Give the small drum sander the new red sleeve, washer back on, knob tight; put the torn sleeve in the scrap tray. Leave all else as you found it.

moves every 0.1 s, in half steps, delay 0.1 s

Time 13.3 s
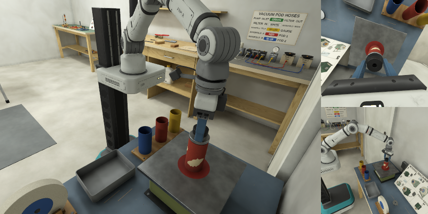C530 R527574347500600500542500591051e492484428

R500500500501618498500
R500500500500616500500
R500500500500616500500
R500500500501616498500
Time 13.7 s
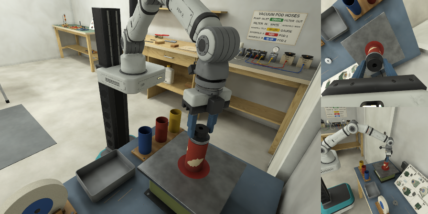C530 R527573347500600500598500519051e492484428

R500500500501618498500
R500500500501618498500
R500498500500616500500
R499500502500616500500
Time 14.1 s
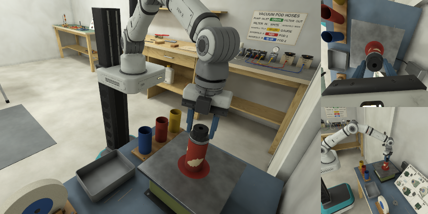C530 R527574347500600500580500440051e492485428

R500500500501616498500
R500500500501618498500
R500500500501618498500
R500500500500616500500
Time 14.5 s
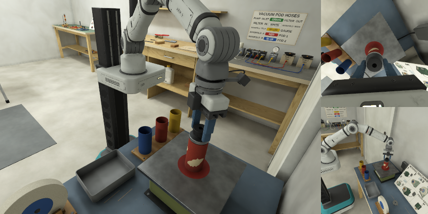C530 R527574347500600500508500400051e492485428

R500498500500616500500
R500498500500616500500
R499500502501610498500
R499500502501570498500
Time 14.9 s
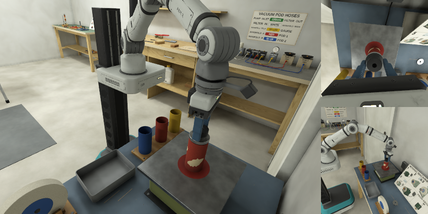C530 R527573347500600500432500426051e492484428

R500500500500528500500
hold
R500500500
R499500502500500500460
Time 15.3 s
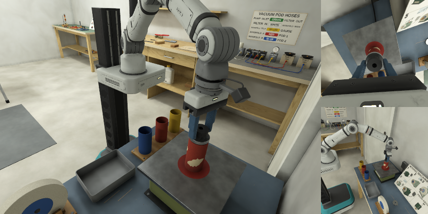C530 R527574347500600500418500443051e492484428

R497498501500500500460
R500498500500492500460
R500498500500452500460
R500500500500410500460
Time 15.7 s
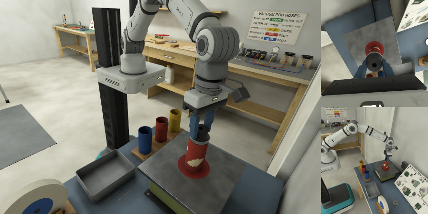C530 R527573347500600500421500439041e492484428

R500500500500388500500
R500500500499384502500
R500500500499382502500
R500500500499382502500
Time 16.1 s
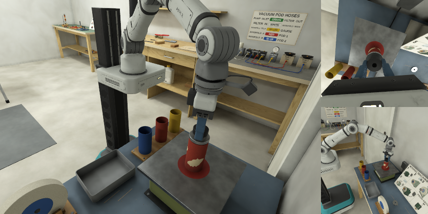C530 R527573347500600501488501401040e492485428

R500500500497382501500
R500500500497382501500
R500500500497384501500
R499498502497384501500
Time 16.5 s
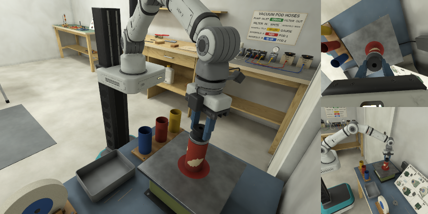C530 R527573347500600501566501425040e492485427

R499498502497382501500
R499498502498382499500
R499498502498382499500
R499498502498384499500
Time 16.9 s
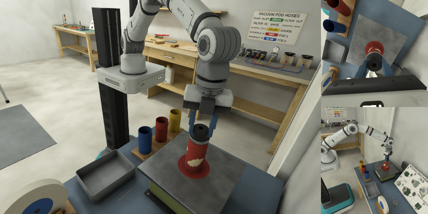C530 R527573346499600500600501498040e493485428

R499498502498384499500
R499498502500382500500
R499498502500382500500
R497498501500384500500
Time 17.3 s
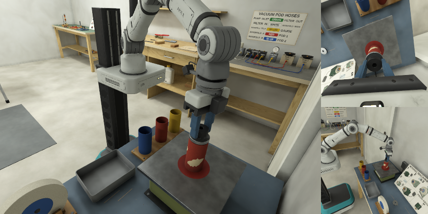C530 R527573347500600500568500573040e492485428

R497498501500384500500
R497498501498382499500
R497498501497382501500
R497498501499384502500
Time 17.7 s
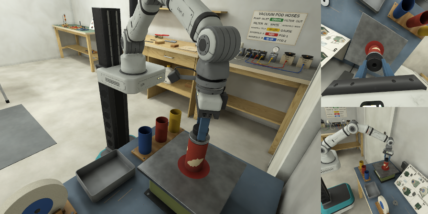C530 R527573347500600500491500600040e492484428

R497498501497384501500
R497498501497382501500
R498498499497382501500
R498498499497384501500
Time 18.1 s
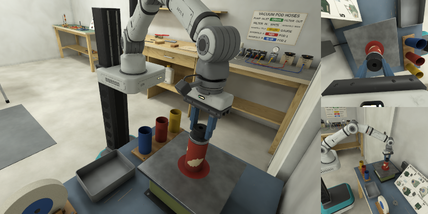C530 R527573347500600501420500560040e492485428

R498498499497384501500
R498498499498390499500
R498498499498428499500
hold
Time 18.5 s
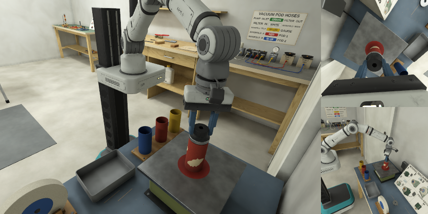C530 R527573347500600501401500486040e492485428

R498498499498496499500
hold
R498498499498500499511
hold
R498498499498508499500
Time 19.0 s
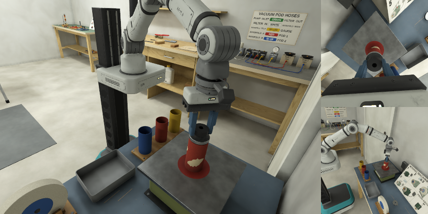C530 R527573347500600500402500481043e492484428

R500498500498548499500
R502500501500590500500
R502500501501612498500
R500500500501616498500
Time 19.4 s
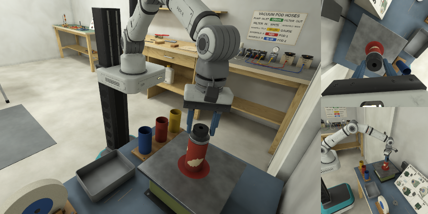C530 R527573347500600500405500533051e492484428

R498500499500618500500
R500500500500618500500
R500500500500616500500
R500500500501616498500
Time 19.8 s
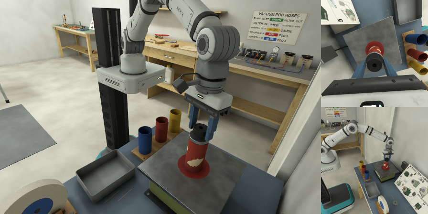C530 R527573347500600499461500592051e492484428

R500500500501616498500
R500500500501616498500
R499498502502616501500
R499498502502618501500
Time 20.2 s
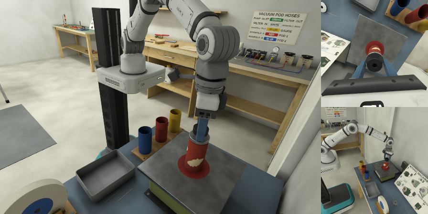C530 R527573347500600500542500591051e492484428

R500500500500618500500
R500500500501618498500
R500500500501616498500
R500500500500616500500
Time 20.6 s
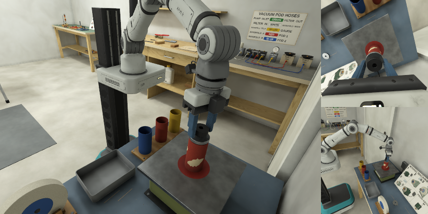C530 R527573347500600500596500529051e492484428

R500500500500616500500
R500500500501618498500
R499500502501618498500
R499500502500616500500
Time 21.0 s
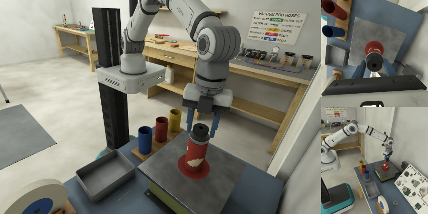C530 R527573347500600500586500448051e492485428

R500498500500616500500
R500498500500616500500
R500500500501618498500
R500500500501618498500
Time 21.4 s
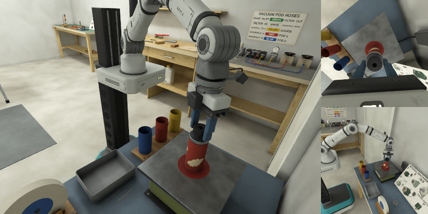C530 R527573347500600500519500402051e492484428

R500500500500616500500
R500500500500616500500
R500500500500616500500
R500500500500610500500
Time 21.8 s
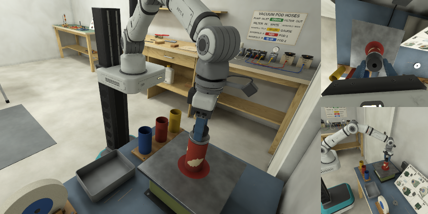C530 R527573347500600500440500420051e492484428

R500500500500570500500
R500500500500528500500
hold
hold
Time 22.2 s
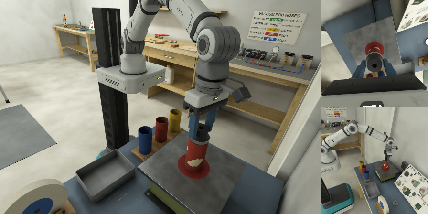C530 R527573347500600500418500443051e492485428

R499498502500498500460
R499498502500492500460
R500498500500454500460
R500500500500410500460
R500500500500388500490
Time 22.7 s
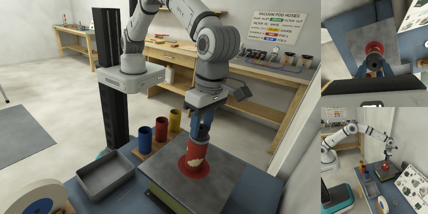C530 R527573347500600500432500426041e492484428

R500500500500384500490
R500500500500382500490
R500500500500382500500
R500500500500382500500
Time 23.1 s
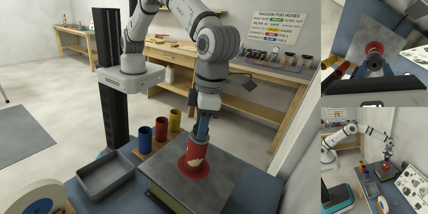C530 R527573347500600501509501400040e492485428

R500500500498382499500
R499500502498384499500
R499500502497384501500
R499500502497382501500
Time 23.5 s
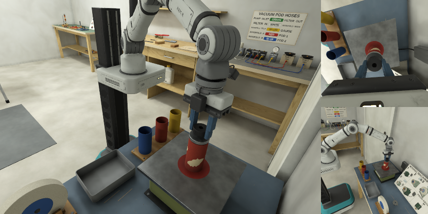C530 R527573347500600501580501440040e492485428

R499498502498382499500
R499498502500384500500
R499498502500384500500
R499498502500382500500
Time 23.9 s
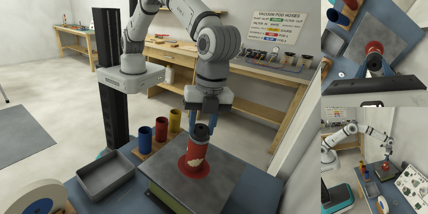C530 R527573346500600500598500519040e492484428

R499498502499382502500
R499498502499384502500
R497498501497384501500
R497498501497382501500
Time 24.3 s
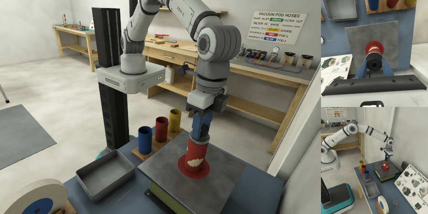C530 R527573347500600500560500580040e492485428

R497498501497382501500
R497498501497382501500
R497498501497390501500
R497498501497430501500
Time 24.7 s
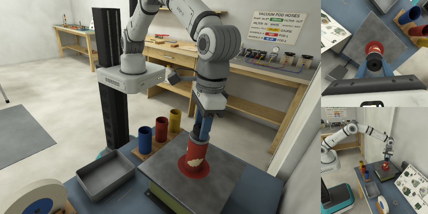C530 R527573347500600501471499596040e492484428

R497498501497472501500
hold
hold
R497498501498502499511
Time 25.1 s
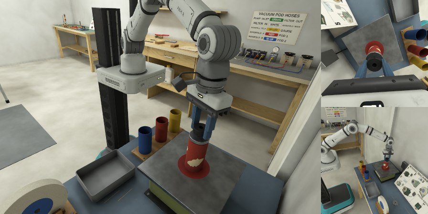C530 R527573347500600500451499587040e492484428

R497498501498510499500
R497498501498548499500
R497498501498590499500
R500500500500614500500
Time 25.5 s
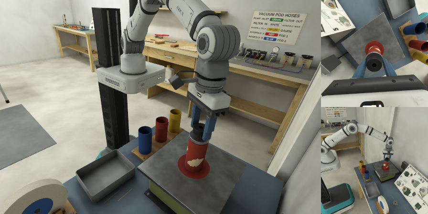C530 R527573347500600500471500596051e492484428

R501500498500618500500
R501500498500616500500
R500498500501616498500
R499500502501616498500
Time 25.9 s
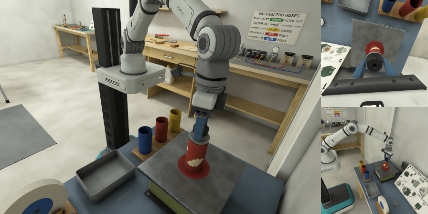C530 R527573347500600500560500580051e492484428

R500500500500618500500
R500500500500618500500
R500500500501616498500
R499500502501616498500
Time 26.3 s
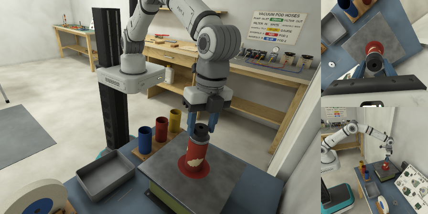C530 R527573347500600500600500509051e492484428

R500500500501616498500
R500500500500618500500
R500500500500618500500
R500500500501616498500
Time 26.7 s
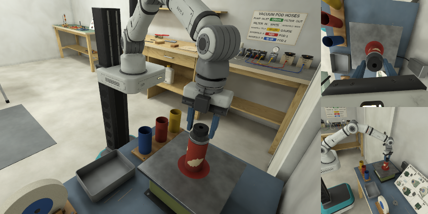C530 R527573347500600500573500432051e492484428

R500498500501616498500
R500500500501616498500
R499500502500616500500
R499500502500618500500
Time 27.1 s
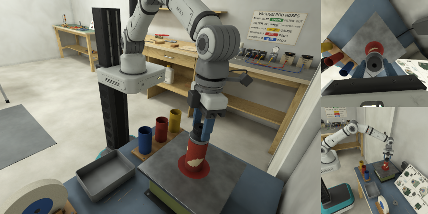C530 R527573347500600500499500400051e492484428

R500498500500618500500
R500500500501616498500
R500500500501608498500
R500500500500570500500
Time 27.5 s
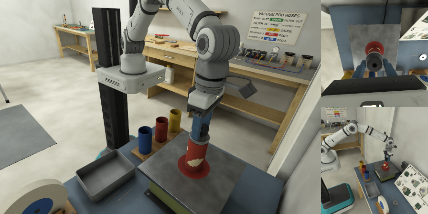C530 R527573347501600500426501433051e492484428

R500498500500528500500
R500500500
R498500499500500500500
R498500499500500500460
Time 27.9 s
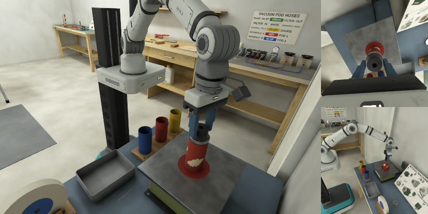C530 R527573347500600500418500442051e492484428

R500500500500500500460
R499500502500492500460
R499498502500452500500
R500498500499410502500
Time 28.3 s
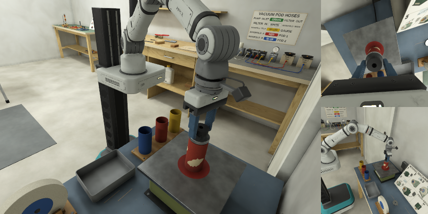C530 R527573347500600500426500432049e492484428

R500498500499388502460
R500498500500384500460
R500498500500384500500
R500498500499384502500
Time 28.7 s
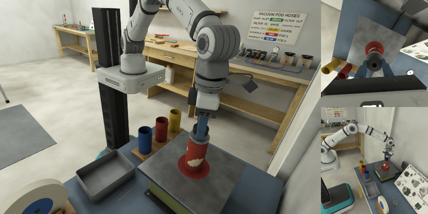C530 R527573347500600500498500400040e492484428

R500498500500382500500
R500498500500382500500
R499498502497382501500
R499496502497384501500
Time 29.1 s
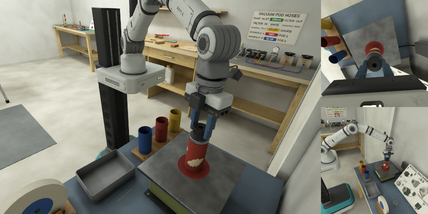C530 R527573347500600501573500432040e492484428

R499496502497384501500
R499496502500382500500
R499496502500382500500
R499496502498382499500
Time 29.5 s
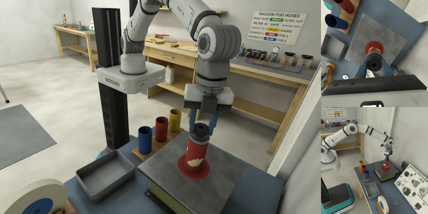C530 R527572347500600500600500509040e492484428

R499496502500384500500
R499494502500384500500
R499496502500384500500
R500498500497382501500
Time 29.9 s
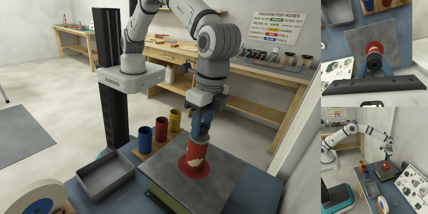C530 R527572347500600500560500580040e492484428

R500498500497382501500
R499498502499390502500
R500498500500430500500
R500500500500472500500
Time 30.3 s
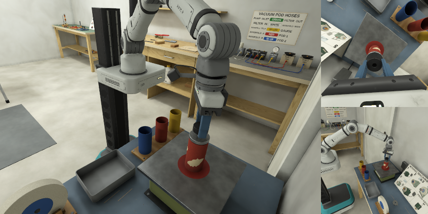C530 R527572347500600500493500600040e492484428

hold
hold
R498478503500504500500
R498460511500512500500
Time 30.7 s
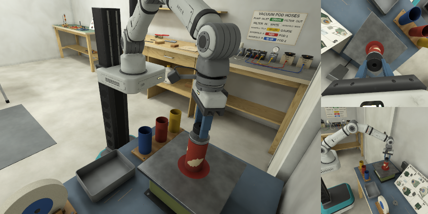C530 R527571347500600500492500600039e492483429

R497458528500534500500
R496474549503556499500
R493486561503572499500
R492496568502578501500
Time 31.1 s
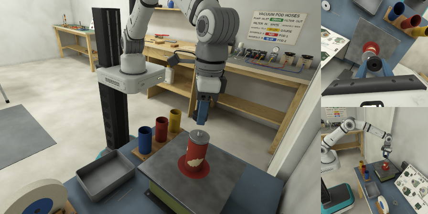C530 R526565355500600500527500596039e490475436

R492502568500580500500
R495510567500580500500
R495530567501580498500
R493552561503574499500
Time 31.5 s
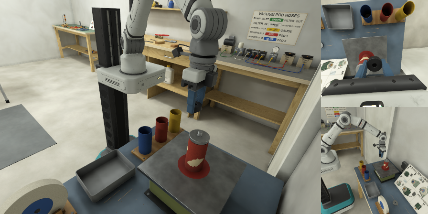C530 R525567369500600500575500566039e489466444

R496578542502552501500
R498598522500528500500
R500610507500512500500
R499606502
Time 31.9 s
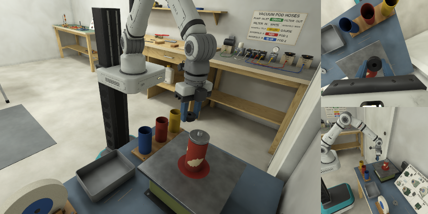C530 R525583375500600500589500545039e490468443

R500590500
R500572500
R500548500
R499530502
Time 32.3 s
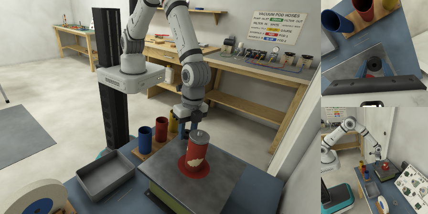C530 R525602375500600500589500545039e495478435

R499514502
hold
hold
R500500500
hold
